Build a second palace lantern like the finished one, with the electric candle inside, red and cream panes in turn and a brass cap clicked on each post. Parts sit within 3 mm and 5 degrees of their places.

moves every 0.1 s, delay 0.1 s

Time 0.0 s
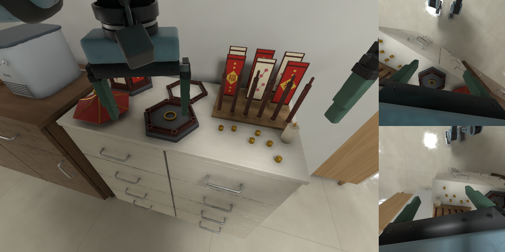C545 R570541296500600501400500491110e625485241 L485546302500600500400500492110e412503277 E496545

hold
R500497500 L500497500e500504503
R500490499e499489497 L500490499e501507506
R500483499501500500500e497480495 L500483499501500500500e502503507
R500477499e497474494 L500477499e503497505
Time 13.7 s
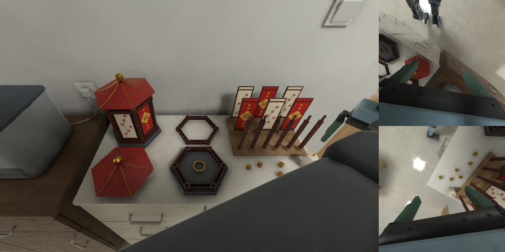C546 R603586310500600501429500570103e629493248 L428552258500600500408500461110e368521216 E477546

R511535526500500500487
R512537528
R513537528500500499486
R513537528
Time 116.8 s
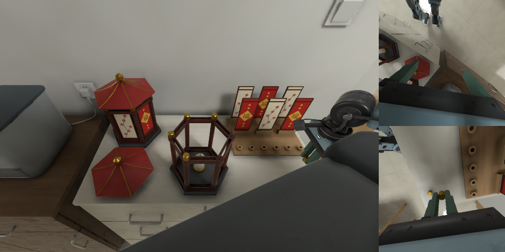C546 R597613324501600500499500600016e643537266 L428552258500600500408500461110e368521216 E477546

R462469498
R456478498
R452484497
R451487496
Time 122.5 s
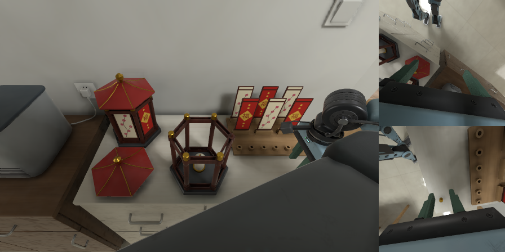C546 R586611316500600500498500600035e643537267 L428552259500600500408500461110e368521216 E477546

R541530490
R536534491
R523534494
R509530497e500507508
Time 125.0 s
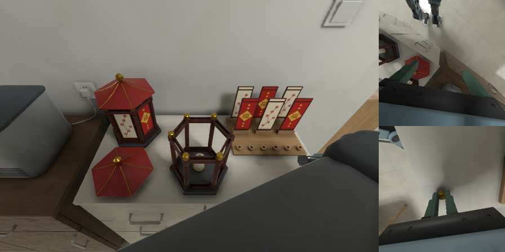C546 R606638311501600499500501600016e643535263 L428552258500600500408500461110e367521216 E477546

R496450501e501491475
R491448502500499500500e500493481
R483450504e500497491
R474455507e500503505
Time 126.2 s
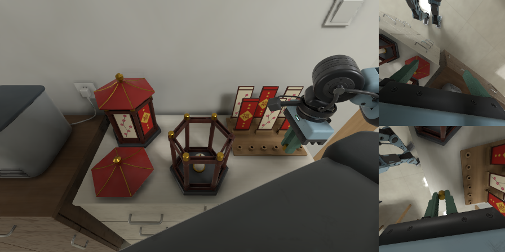C546 R568592320500600500499500600016e637541285 L428552258500600500408500461110e368521216 E477546

R449487513e460512553
R449487513e457507548
R451488513
R462497510
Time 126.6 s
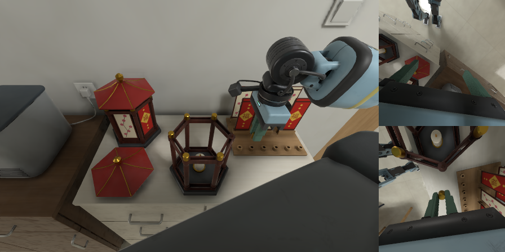C546 R545586326500600500499500600016e619547309 L428552258500600500408500461110e367521216 E477546

R475504506
R488504503
R496502501
hold
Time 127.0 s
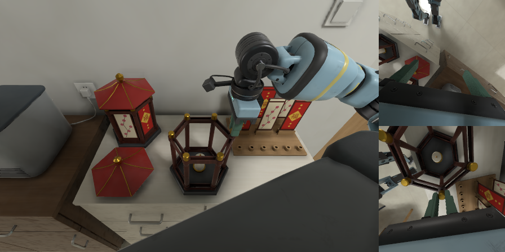C546 R533586329500600500499500600016e607550318 L428552258500600500408500461110e368521216 E477546

hold
hold
R500501500
R500503500
R500504500
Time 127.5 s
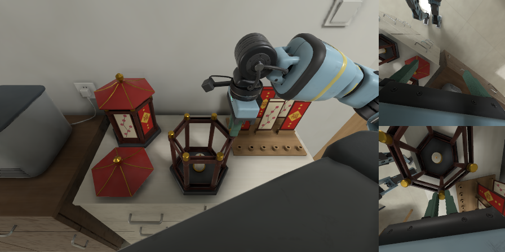C546 R533587329500600500499500600016e607550318 L428552258500600500408500461110e367521216 E477546

R500504500
R500505500
R500505500
R500505500
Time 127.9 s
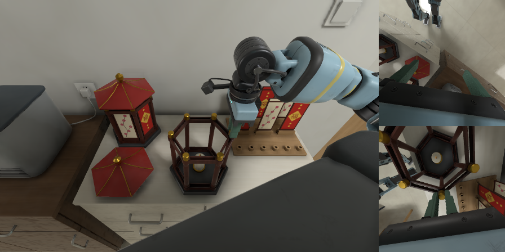C546 R533589329500600500499500600016e607551318 L428552258500600500408500461110e367521216 E477546

R500505500
R500504500
R500506500
R500508500
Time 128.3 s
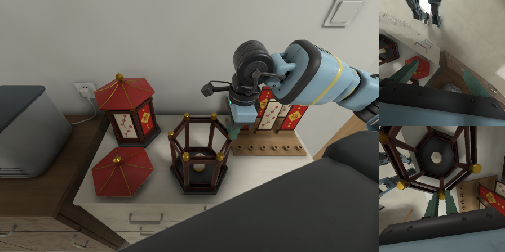C546 R533590329500600500499500600016e608551318 L428552258500600500408500461110e367521216 E477546

R500510500
hold
R501510500
hold
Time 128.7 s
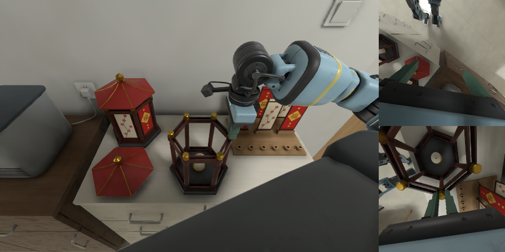C546 R533591330500600501499499600016e608551318 L428552259500600500408500461110e367521217 E477546

hold
hold
R500504500
R500500500499500499516
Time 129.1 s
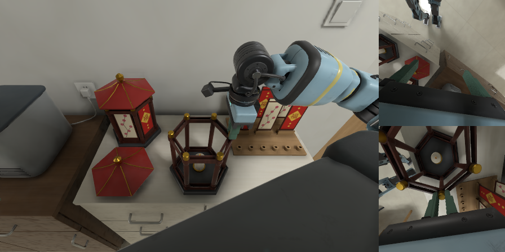C546 R533591330500600501499499600016e608551318 L428552258500600500408500461110e368521217 E477546

R500499500
R500499500500500500500
hold
hold
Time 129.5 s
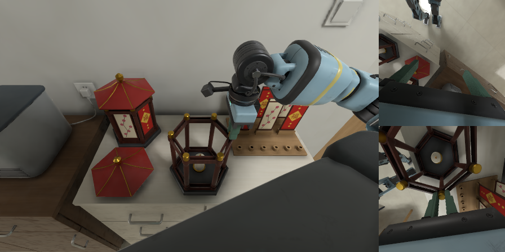C546 R533590329500600500499500600016e607551317 L428552258500600500408500461110e368521216 E477546

hold
R500500500
hold
R500498499
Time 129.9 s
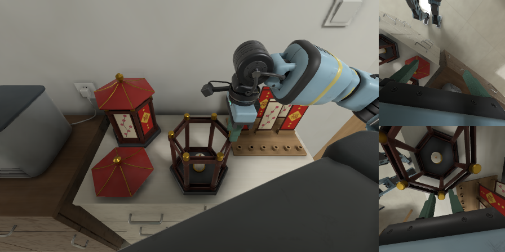C546 R533590329500600500499500600032e607551317 L428552258500600500408500461110e368521216 E477546

R500490499
R497482496500500500485
R490481482
R482485468500500500482e483491511
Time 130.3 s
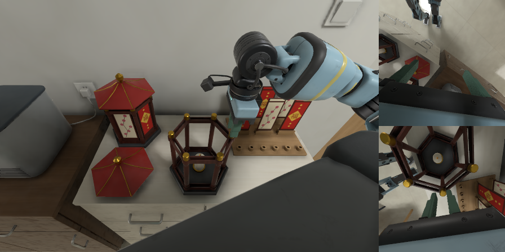C546 R532585327500600500499500600018e606550318 L428552258500600500408500461110e367521216 E477546

R478492461e479486513
R478498462499500500495e477488512
R485507474
R493514487
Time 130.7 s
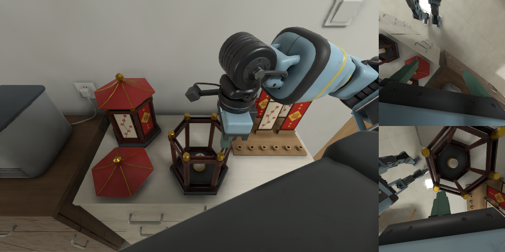C546 R523582312500600501499499600000e598545323 L428552258500600500408500461110e368521216 E477546

R499515496
R500511499
R500509500
R500508500
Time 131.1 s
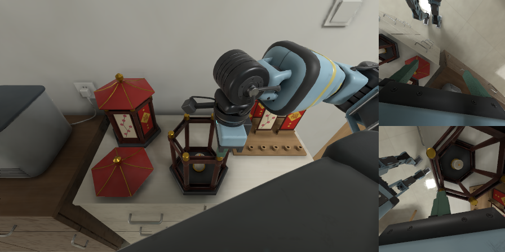C546 R522587310499600500499500600000e596548324 L428552258500600500408500461110e367521216 E477546

R500511500
R501514500
R501514500499500499500
hold
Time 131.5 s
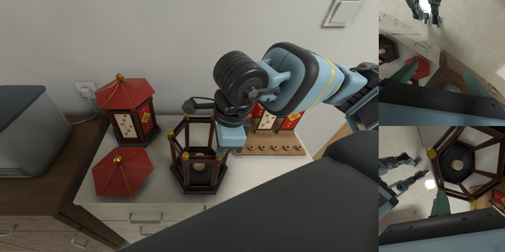C546 R522588310499600501499499600000e596548324 L428552259500600500408500461110e367521217 E477546

hold
hold
R501497505
R501483512
R500482528
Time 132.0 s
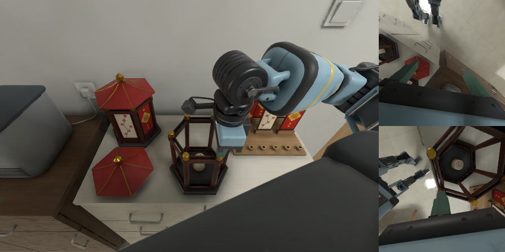C546 R522587310500600500499500600000e596548324 L428552258500600499408500461110e367521216 E477546

R500492541
R501501548
R501503550
R500503550501500499500e495497503
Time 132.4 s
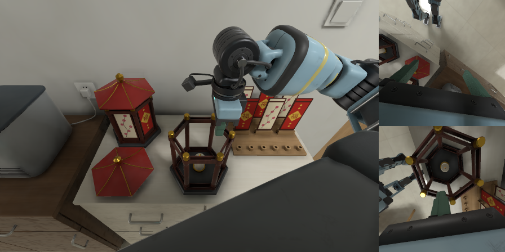C546 R522583326500600499499501600000e596547324 L428552258500600500408500461110e367521216 E477546

R500502548
R500504536
R500507523
R500509511
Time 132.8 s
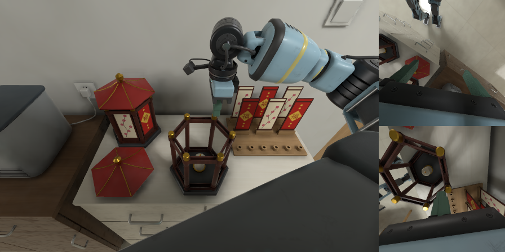C546 R522584345501600499499501600000e594546325 L428552258500600500408500461110e368521216 E477546

R500509503
R500508501
R500508501
R500511500
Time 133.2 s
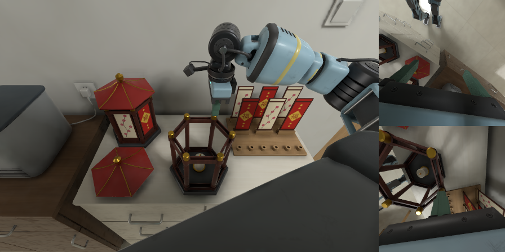C546 R522587348501600500499500600000e593547325 L428552258500600500408500461110e368521216 E477546

R500513500
R501514500
hold
hold
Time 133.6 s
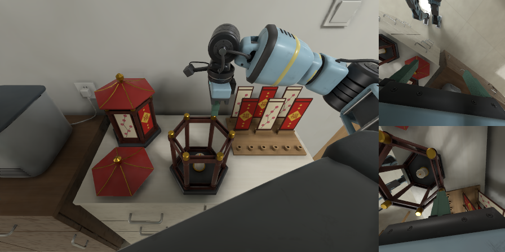C546 R522588349500600501499499600000e593548326 L428552258500600500408500461110e368521217 E477546

R504498502
R509485506499500499510
R520483516500500500508
R533492522500500501508
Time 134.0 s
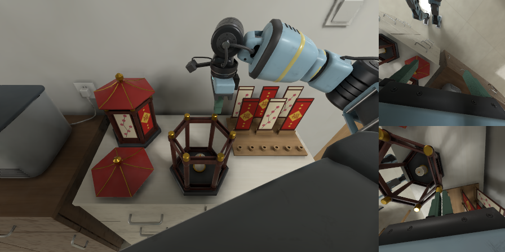C546 R525583350501600500499500600009e594547324 L428552258500600500408500461110e368521216 E477546

R539500525
R539502528500500500512
R538503528
R538503527500500499506
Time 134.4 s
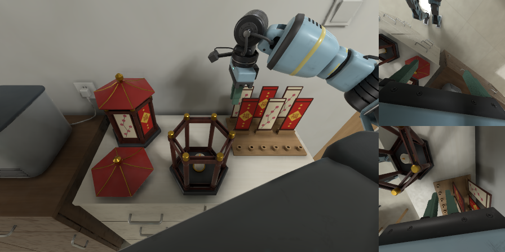C546 R541583362500600499499501600019e602546321 L428552258500600500408500461110e367521216 E477546

R538502527
R536503525500500500500
R526509518
R514513510
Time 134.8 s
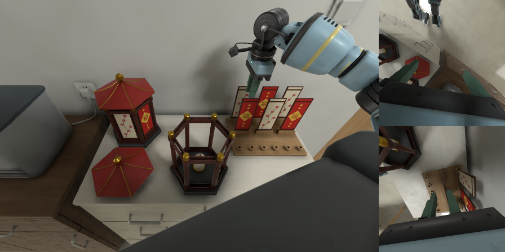C546 R557585373500600499499501600025e607546318 L428552258500600500408500461110e367521216 E477546

R505510504
R502504501
hold
hold
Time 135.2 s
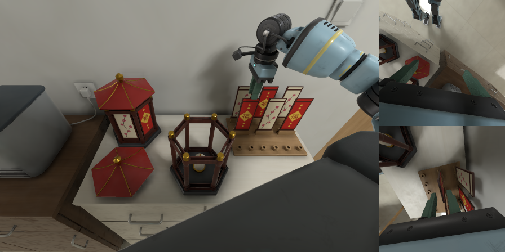C546 R559588375501600499499501600025e608547318 L428552258500600500408500461110e368521216 E477546

hold
R499508500
R499514499501501500500
R500514499
R500509500
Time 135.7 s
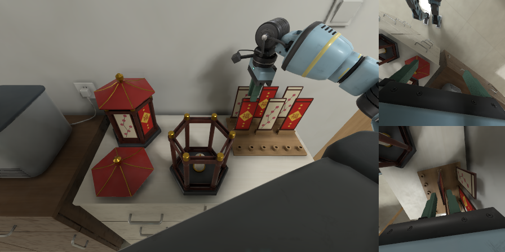C546 R559591375501600500499500600025e608548317 L428552258500600500408500461110e368521216 E477546

R500505500
hold
hold
R500500500500500500475
hold
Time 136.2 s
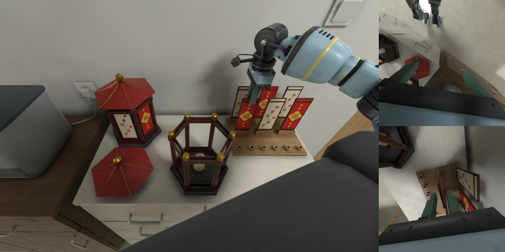C546 R559594375501600500500500600025e609549317 L428552258500600500408500461110e368521216 E477546

hold
hold
hold
hold
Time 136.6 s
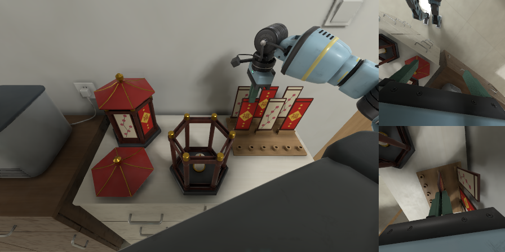C546 R559594375501600500500500600004e609549317 L428552258500600500408500461110e368521216 E477546

R500494501
R500483501e500491500
R498472501
R495464502
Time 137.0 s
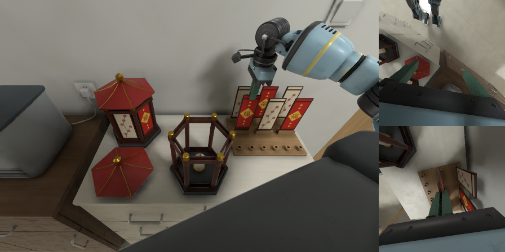C546 R559589375501600499499501600004e608547317 L428552258500600500408500461110e367521216 E477546

R485463505
R471464510
R459468514e462478519
R453473516e458472517
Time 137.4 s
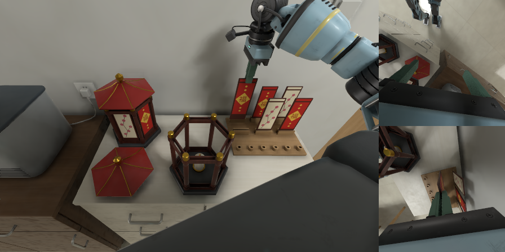C546 R550573378500600500500500600004e601542322 L428552258500600500408500461110e367521216 E477546

R453475513e457474514
R453475508e457475510
R455472498e464474504
R458470486e474474499
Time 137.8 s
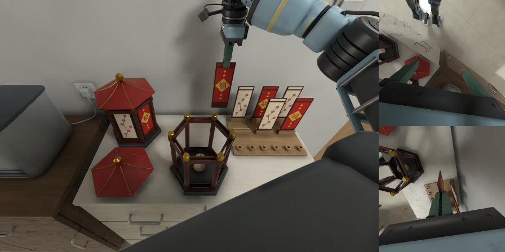C546 R529561382501600499500501600004e581530328 L428552258500600500408500461110e368521216 E477546

R466472473e488474495
R475474462500500501500e501474493
R482475455e509474490
R486477452e510477490
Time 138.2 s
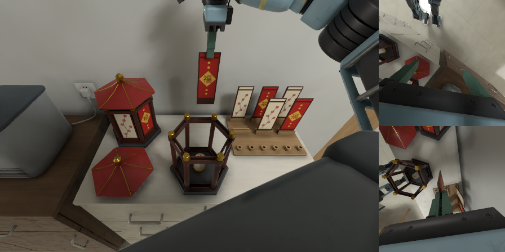C546 R515549369500600501500499600004e575518327 L428552258500600500408500461110e368521216 E477546

R488481454e509477489
R490490459e508484491
R493497470
R497508487
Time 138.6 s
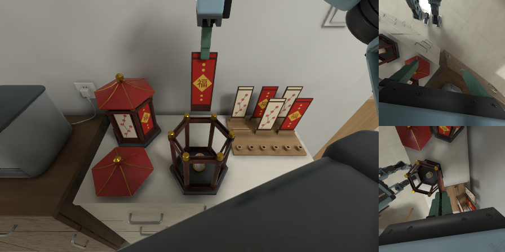C546 R510542350500600501499499600004e579509322 L428552259500600500408500461110e367521216 E477546

R500512498
R500507501
hold
hold
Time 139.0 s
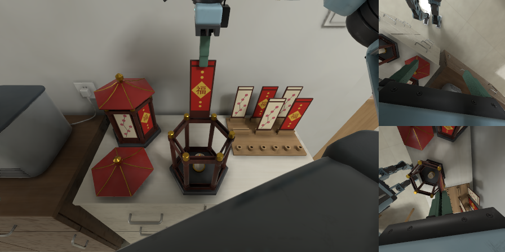C546 R510546348500600500499500600004e580510322 L428552258500600500408500461110e367521216 E477546

hold
hold
hold
hold
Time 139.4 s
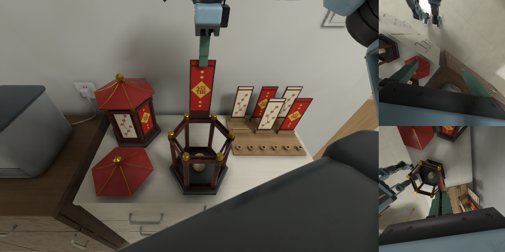C546 R510546349500600500499500600004e580510322 L428552259500600500408500461110e367521216 E477546

hold
R501501499
R502502499
R502503500500500499500
R501504500
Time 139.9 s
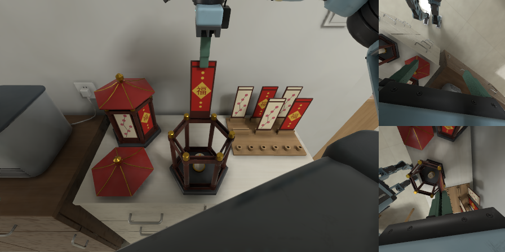C546 R510546348500600500499500600004e581510323 L428552259500600500408500461110e367521216 E477546

R500504499
R500504500
R500504500
R500504500
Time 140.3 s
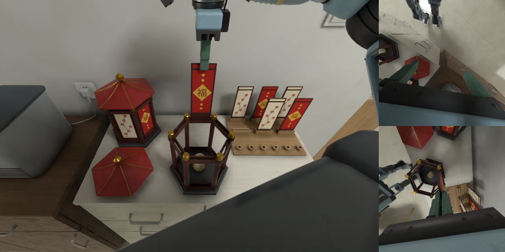C546 R511548348501600500499500600004e581511323 L428552259500600500408500461110e367521216 E477546

R500503500
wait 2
R500500500
hold
R500507500
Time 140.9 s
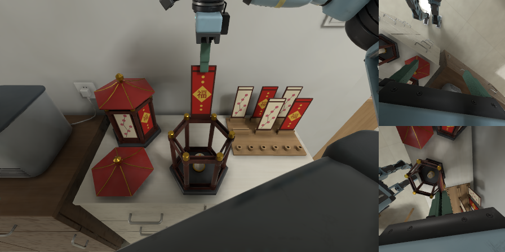C546 R511549348501600500499500600004e581511323 L428552259500600500408500461110e367521216 E477546

R500519500
R500532500
R499540500
R499544500499499500500e505516504
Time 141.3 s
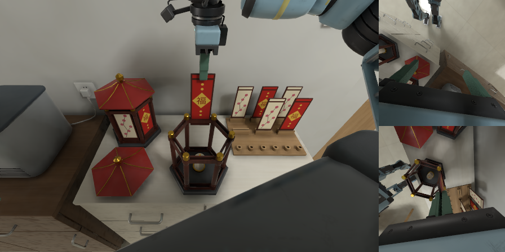C546 R510557348501600500499500600004e582515324 L428552259500600500408500461110e367521216 E477546

R500544500
R500542500
R500540500
R500533500500500501500
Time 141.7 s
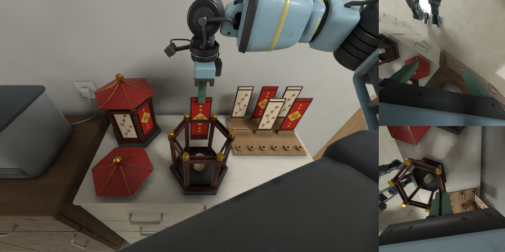C546 R510576348501600500499500600004e584522326 L428552259500600500408500461110e367521216 E477546

R500521500
R500514500
R500512499
R500512500
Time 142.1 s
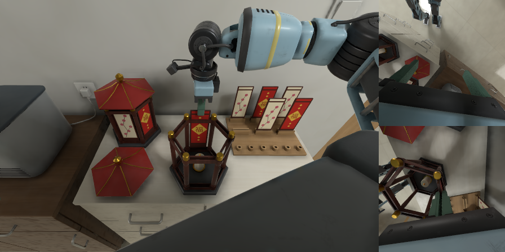C546 R510587348500600500499500600004e584528327 L428552259500600500408500461110e367521216 E477546

R500512500
R500509500
hold
R500501500
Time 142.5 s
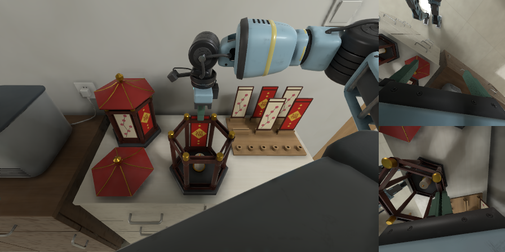C546 R510592348500600500499500600004e584530327 L428552259500600500408500461110e367521216 E477546

hold
hold
R500501500500500500520
R500498500
R503486501e503491498
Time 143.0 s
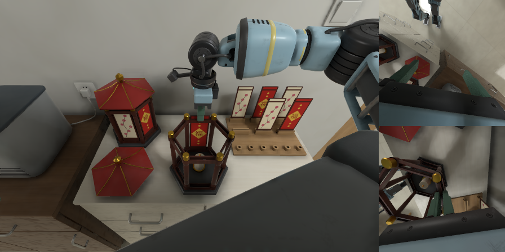C546 R510592348501600500499500600015e584530328 L428552259500600500408500461110e367521216 E477546

R510476504e508487495
R527481510
R543491515
R552499518
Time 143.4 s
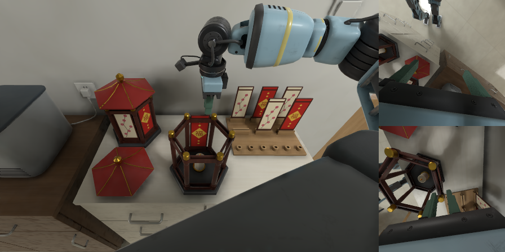C546 R519585352500600500499500600024e589527326 L428552259500600500408500461110e368521216 E477546

R551500519
R551500519
R551501518e529505483
R552501518e526503483
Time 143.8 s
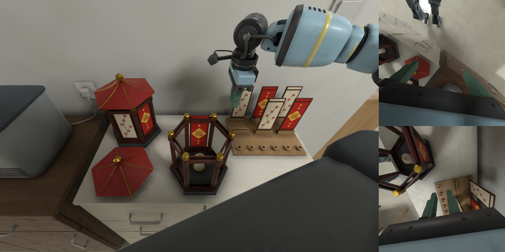C546 R541585360500600500499500600024e604530319 L428552259500600500408500461110e367521216 E477546

R551500518
R551500519
R551500519
R551500518501500499500
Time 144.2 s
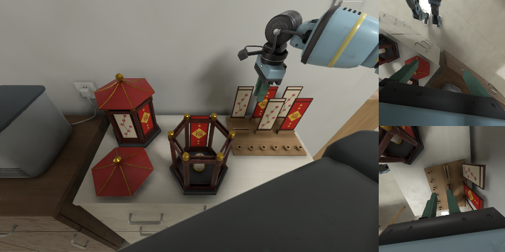C546 R564585368500600499499501600024e615532312 L428552258500600500408500461110e367521216 E477546

R549501517501500499503
R537508513
R523513508
R511510505
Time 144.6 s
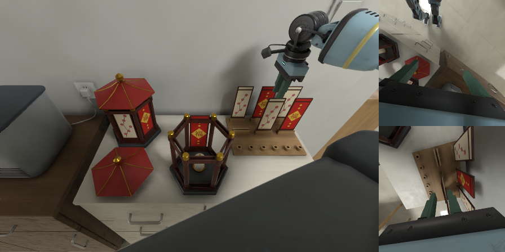C546 R582587375500600500499500600027e620535308 L428552258500600500408500461110e367521216 E477546

hold
hold
hold
R500500500
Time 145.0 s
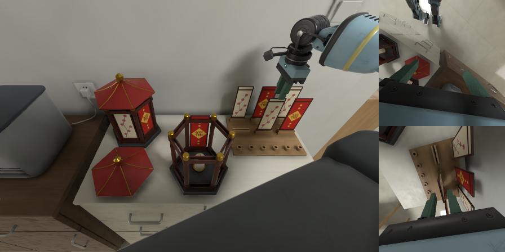C546 R584588375501600500499500600027e620536307 L428552258500600500408500461110e367521216 E477546

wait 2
R499507499
R499512499499500501500
R500512500
R500508500500500500500
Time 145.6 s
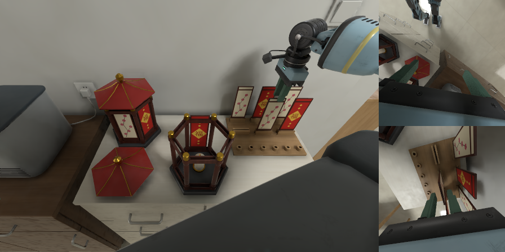C546 R584591375500600499499501600027e620537308 L428552258500600500408500461110e367521216 E477546

R500505499
hold
hold
R500500501500500500473
